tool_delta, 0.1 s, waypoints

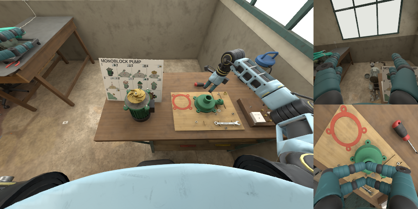R 328 504 436, -5 100 4, 71 1 70, 0, tips 19 -7 109, 19 6 109, -19 6 110, -19 -6 110. L -456 147 320, -12 7 99, 98 14 11, 112, tips 19 66 131, 19 -66 131, -19 -66 131, -19 66 131. Base. Camera 675, 0 84 54, 100 0 0

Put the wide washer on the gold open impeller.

R450512524500500500521t500486501i500514501m500516500r500484500 L500500500i500500500m500500500 B501500500
